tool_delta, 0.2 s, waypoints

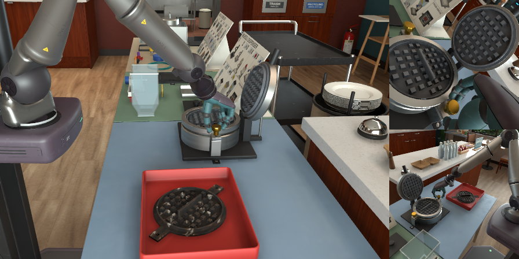R 76 470 992, -1 100 -1, 79 1 61, 34, tips 15 23 124, 24 71 125, 7 71 125, -10 40 66, -21 39 59. Base. Camera 581, 1 44 90, 100 -2 0

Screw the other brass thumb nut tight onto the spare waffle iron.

R499502498499500453501t500500500i500500500m500500500r500500500l500500500 B500500500
